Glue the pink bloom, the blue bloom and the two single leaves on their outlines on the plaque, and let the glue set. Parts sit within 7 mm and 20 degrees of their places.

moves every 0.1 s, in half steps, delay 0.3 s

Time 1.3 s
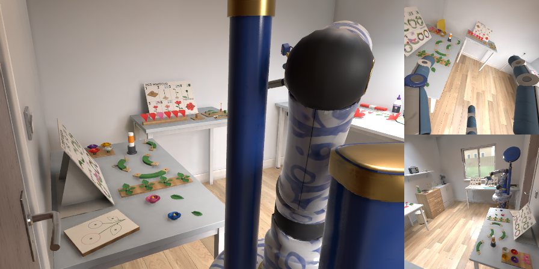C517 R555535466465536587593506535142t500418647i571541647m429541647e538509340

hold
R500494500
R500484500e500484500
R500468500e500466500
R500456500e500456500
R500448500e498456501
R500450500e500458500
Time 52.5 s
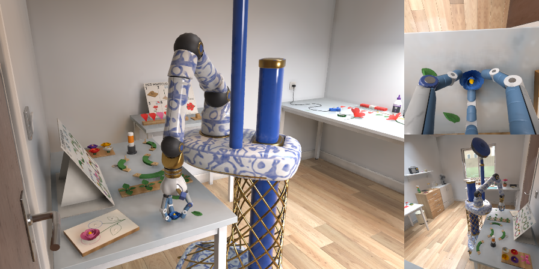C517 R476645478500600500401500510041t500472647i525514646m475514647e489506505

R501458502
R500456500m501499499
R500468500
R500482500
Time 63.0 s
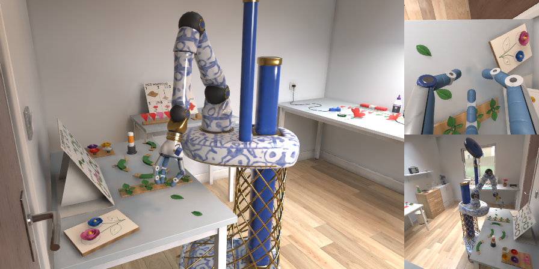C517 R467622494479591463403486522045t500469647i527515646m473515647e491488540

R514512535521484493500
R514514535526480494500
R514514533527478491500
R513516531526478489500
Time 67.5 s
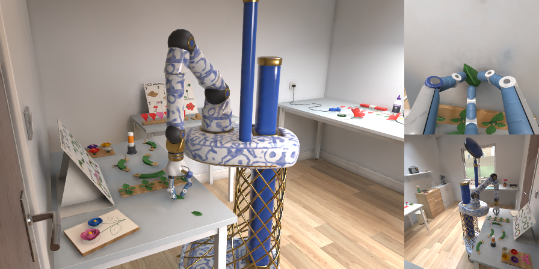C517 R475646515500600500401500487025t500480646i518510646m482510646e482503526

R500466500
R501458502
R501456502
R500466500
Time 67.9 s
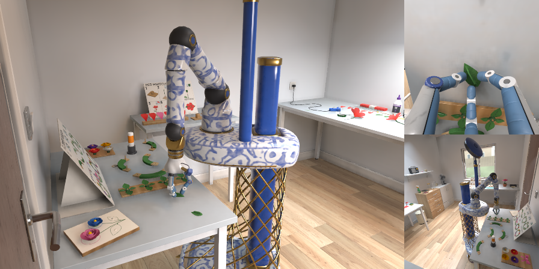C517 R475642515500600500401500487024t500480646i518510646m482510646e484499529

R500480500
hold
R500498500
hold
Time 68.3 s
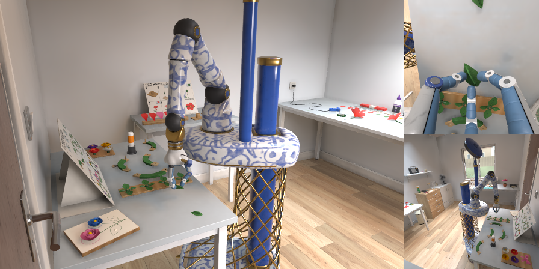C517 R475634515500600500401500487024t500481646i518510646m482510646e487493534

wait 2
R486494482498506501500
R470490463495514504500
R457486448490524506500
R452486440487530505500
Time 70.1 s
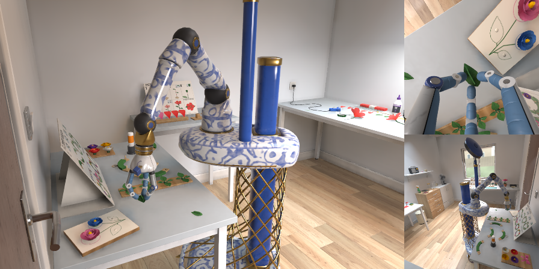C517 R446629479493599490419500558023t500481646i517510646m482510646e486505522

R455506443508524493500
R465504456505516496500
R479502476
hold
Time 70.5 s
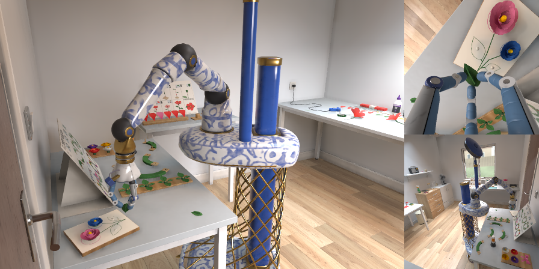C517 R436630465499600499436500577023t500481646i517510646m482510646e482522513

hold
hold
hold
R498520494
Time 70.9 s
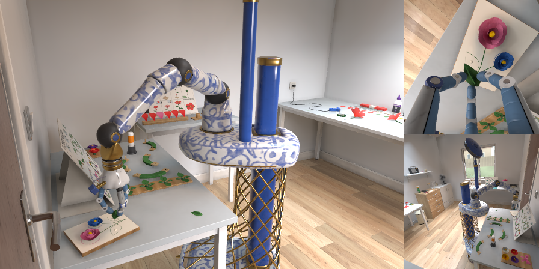C517 R432631461500600500440500580023t500481646i517510646m482510646e480526512

R495542489500502500500
R495550489
R497542493
R498532496
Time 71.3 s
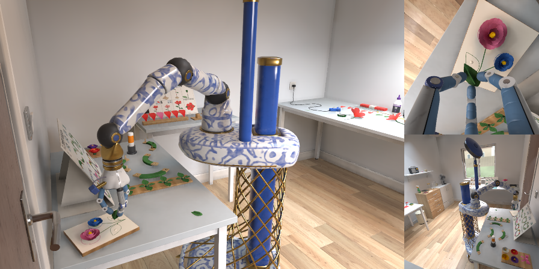C517 R432635460500600500440500580023t500481646i517510646m482510646e479530511

R499522498
R500510500
hold
hold
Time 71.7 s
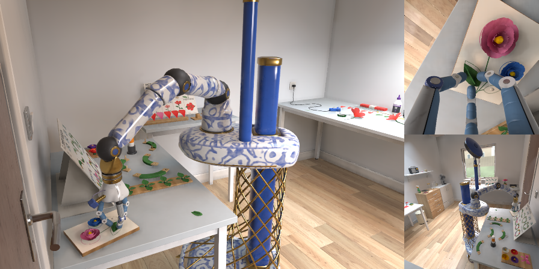C517 R431642458500600500440500580023t500481646i517510646m482510646e478537509

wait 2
Rt500501500i499499499m501500499
Rt500497501i502501500m498502500
Rt500493500i505503500m495503500
Rt500493501i506503501m494504501
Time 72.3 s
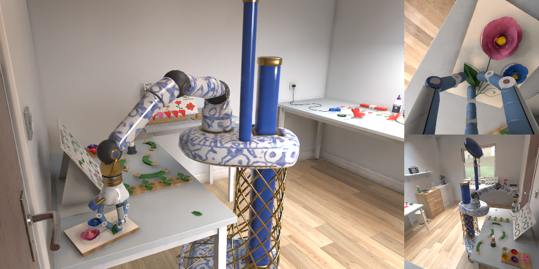C517 R431643458500600500440500580023t500481646i517510646m482510646e478537509

Rt500495500
hold
hold
hold
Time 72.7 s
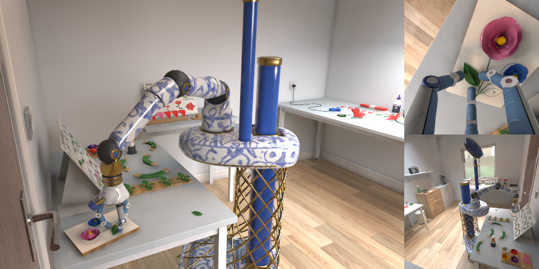C517 R431643458500600500440500580037t500473647i523513647m477513647e478537509

R503482501
R506468500
R523476497
R537496496
R528508495
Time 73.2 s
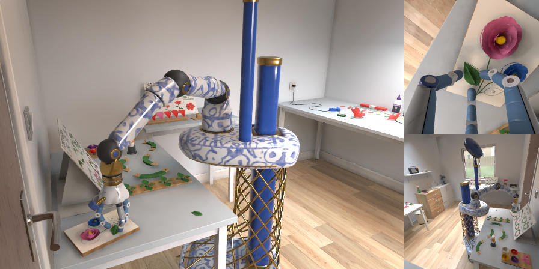C517 R432641458500600500440500580038t500473646i523513647m476514647e478534510

R510514498
R502512499
hold
R501490502
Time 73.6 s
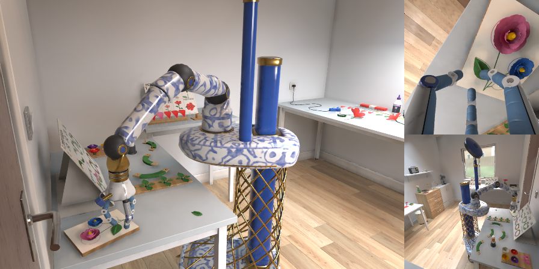C517 R437640458500600500440500580038t500473646i523513647m476514647e482532509

R501482502
R500486500
hold
hold
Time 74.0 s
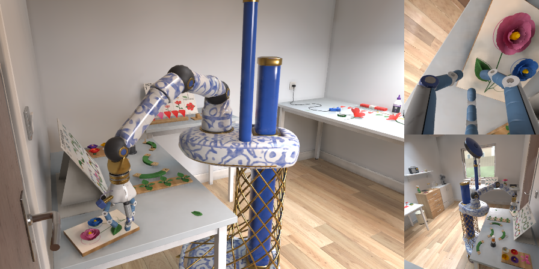C517 R437640458500600500440500580038t500473646i523513647m476514647e482531509

hold
hold
R504480498t500502500i497498499m503498499
R514462497496496502500t500505498i492496497m507496497
R546466490490486506500t500501500i499500500m501500500
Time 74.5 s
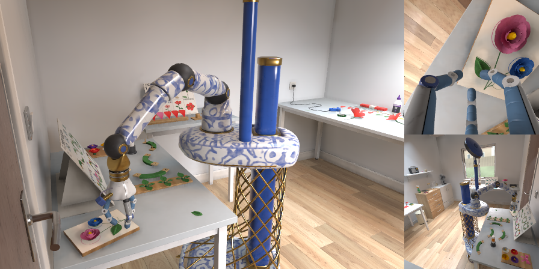C517 R437639458500600500440500580038t500473646i523513647m476514647e482531509

R576478486483474511500i502501501m498501501
R594488498478464515500t500498501i504502501
R598492518476458516500
R597496531483454516500
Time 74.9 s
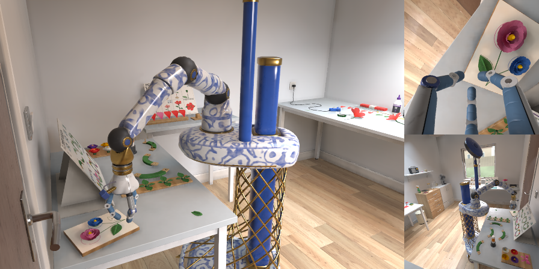C517 R444633456497600494434502575031t500476646i520511646m480512646e489520511

R593500537490452513500
R593500542499450509500
R587500544509450505500
R584500548516452502500
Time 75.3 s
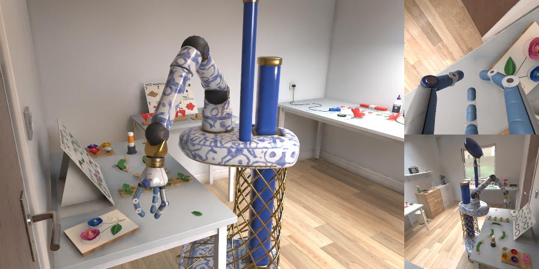C517 R468631461490597476411502545035t500474646i523513646m478513647e496505518

R582500553523454499500
R573500561529458497500
R561500564528464495500
R543500558524476495500
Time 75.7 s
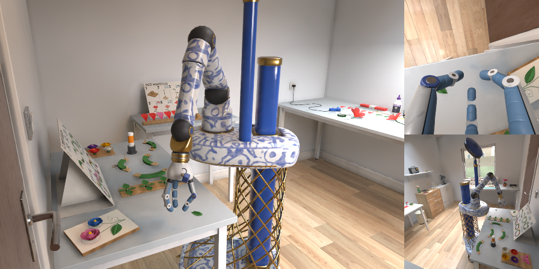C517 R484631470494598481401497514035t500474646i523513646m478513647e503499521

R525500544516486496500
R510500524508494499500
hold
hold
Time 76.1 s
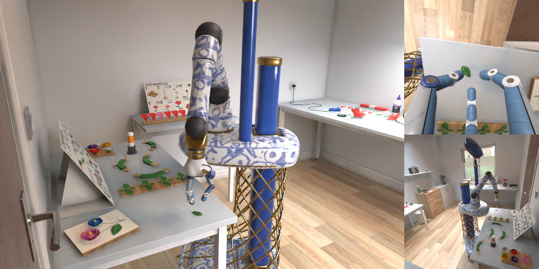C517 R496631483499600498400499490035t500474646i523513646m478513647e507497523

hold
hold
R498516501
R498536501
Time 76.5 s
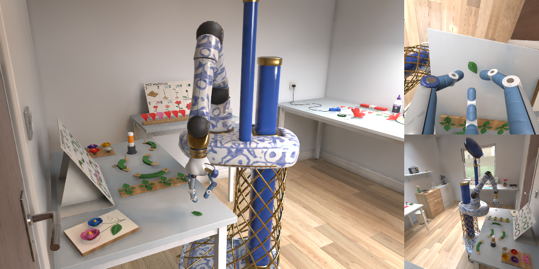C517 R497631485500600500401500488035t500474646i523513646m478513647e507497523

R498550501500502500500
R499554503
R499544503500502500500
R498530501
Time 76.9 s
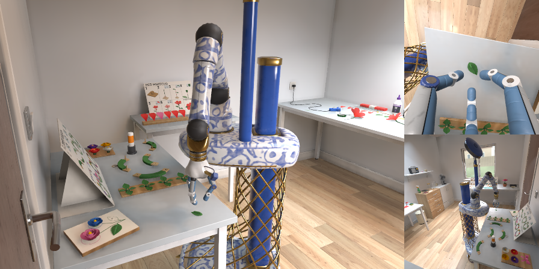C517 R497637485500600500401500489035t500474646i523513646m478513647e506501518

R500520500
R500514500
R500508500
hold
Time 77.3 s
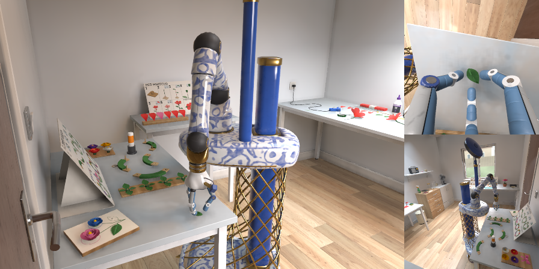C517 R496645486500600500400500490035t500474646i523513646m478513647e505507514

hold
hold
Ri500500501
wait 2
Rt500504500i496498500m504498500
hold
Rt500504500i496498500m504498500
Rt500504500i496498500m504498500
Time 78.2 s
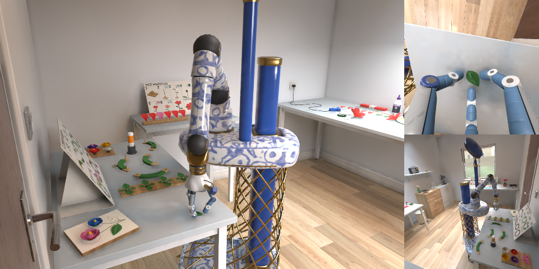C517 R496646486500600500400500490034t500475646i522512647m478512646e505507514

Rt500504500i496498500m504498500
Rt500504500i496498500m504498500
Rt500504500i496498500m504498500
Rt500504500i496498500m504498500
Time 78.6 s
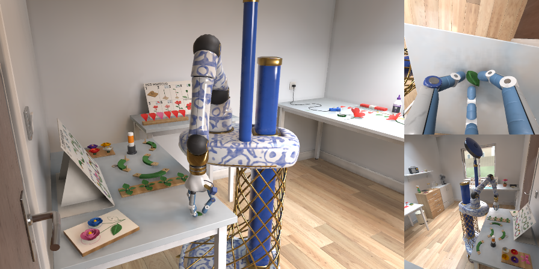C517 R496646486500600500400500490025t500480646i518510646m482510646e505507514

Rt500504500i496498500
Rt500502500i501500500m501499500
Ri497498499m503498499
Rt500501499
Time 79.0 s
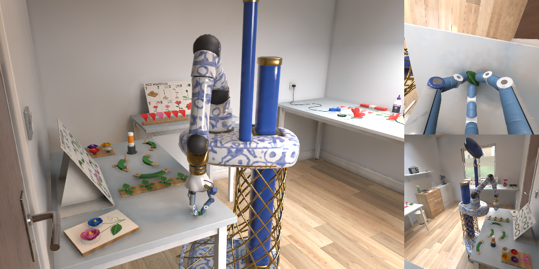C517 R497646486500600500400500490016t500484647i514508647m486508647e504507514

hold
hold
R500496500
R500488500
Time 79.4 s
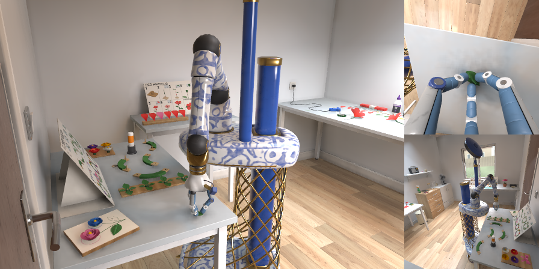C517 R496646486500600500400500490015t500484646i514508646m486507646e504507514

R500476500
R501466502
R501458502
R500456500
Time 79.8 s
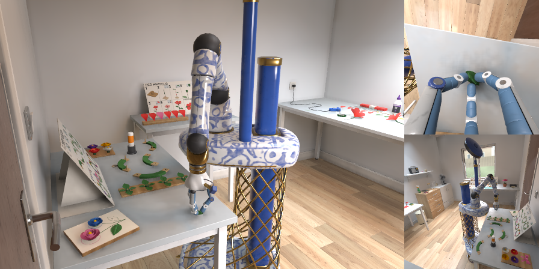C517 R496643485500600500400500490015t500484646i513507647m487507646e505505515

R500466500
R500482500
R500492500
hold
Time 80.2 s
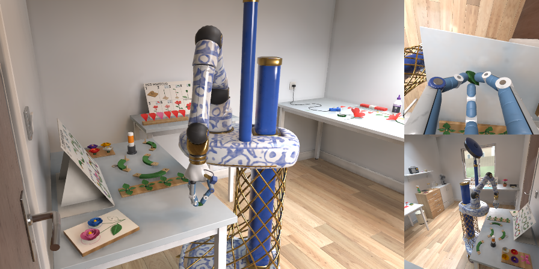C517 R496635486500600500400500490014t500484646i513507647m487507646e506499520

hold
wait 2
R480496498494500500500
R457490496488500503500
R435486494481502506500
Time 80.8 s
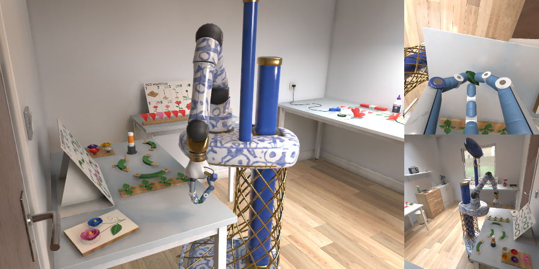C517 R496634486500600500400500490014t500484646i513507647m487507646e507499521

R418484490476502510500
R407486489475502512500
R404488488476502514500
R406490487482504514500
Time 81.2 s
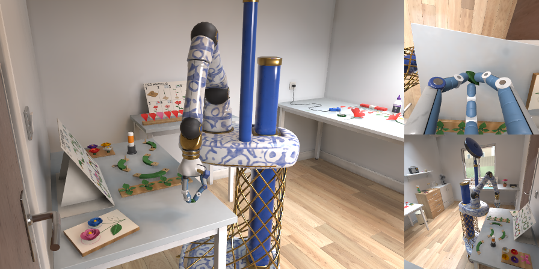C517 R486632484497599489400496491014t500484646i513507647m487507646e499496525

R406490487491504510500
R403494484500504506500
R403498484509504501500
R403498484517502493500e442536500
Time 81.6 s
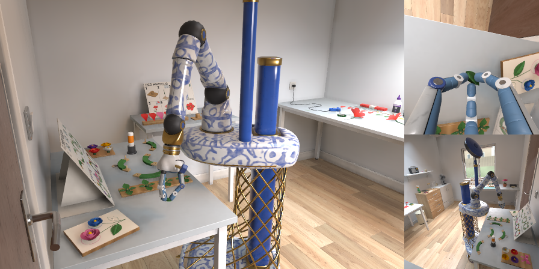C517 R465630480487596475401486495014t500484646i513507647m487507646e488497529

R403500484521502489500e436548496
R403504484524502486500
R411506483522502485500
R429506486517502489500
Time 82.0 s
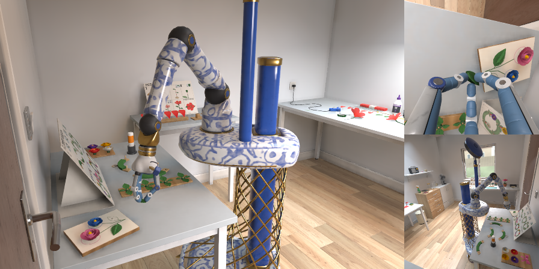C517 R440629476490599486401490495014t500484646i513507647m487507646e476505528

R451504492510502494500
R474500495
R493500499500500500500
hold
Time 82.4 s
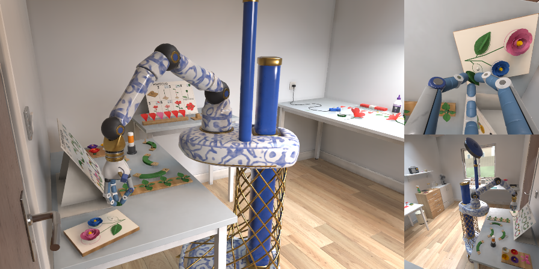C517 R425631474500600500400500496014t500484646i513507647m487507646e466519525

hold
hold
R502522499
R502544499500498500500
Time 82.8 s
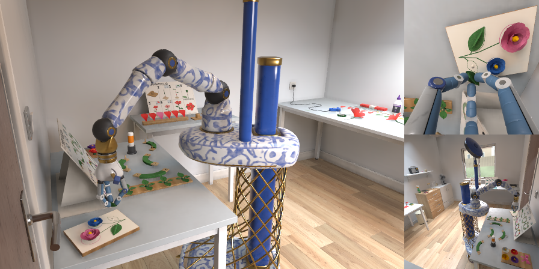C517 R424631474500600500400500496014t500484646i513507647m487507646e466520525

R502550499
R502542499
R500530500500500500500
R500520500
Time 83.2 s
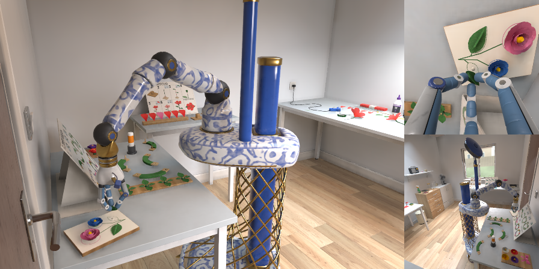C517 R424638473500600500400500495014t500484646i513507647m487507646e465525523

R500512500
hold
hold
hold
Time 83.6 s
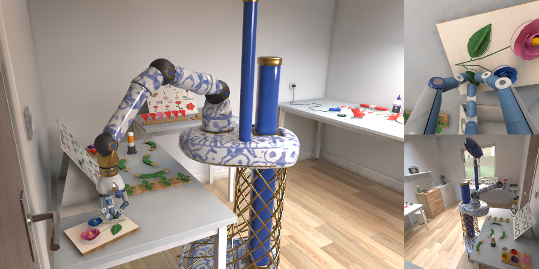C517 R424644473500600500400500495014t500484646i513507646m487507646e464528522

hold
Ri499500499m501500499
Rt500497500i502502500m498502500
Rt500494500i506504500m494504500
Rt500493501i507504501m493504501
hold
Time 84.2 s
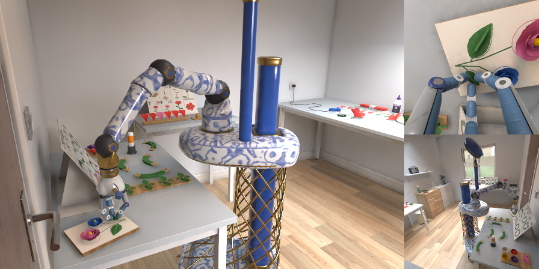C517 R424644473500600500400500495016t500483646i514508646m486508646e464528522

hold
Rm499501500
Rt500499500
hold
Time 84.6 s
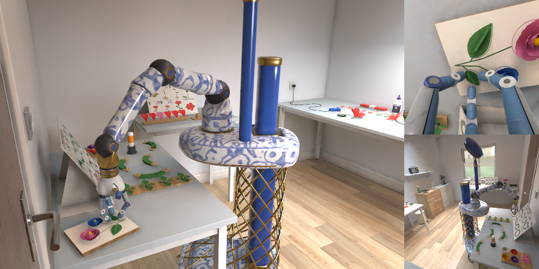C517 R424643473500600500400500495029t500477647i519511647m480511647e464528522

hold
Ri501501500
R501490502
R501474502
R505474511
R512488525
R512502525
R506512515
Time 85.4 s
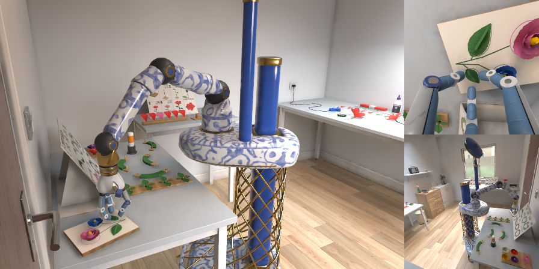C517 R425640474500600500400500495030t500477647i520512647m480511647e464525523

R502514504
hold
R501496502
R501486502
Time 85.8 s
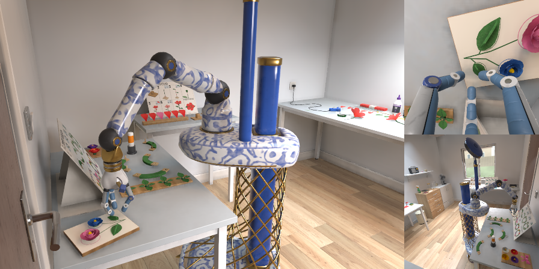C517 R426641478500600500400500495030t500477647i520512647m480511647e464523524

R500484500
hold
hold
hold
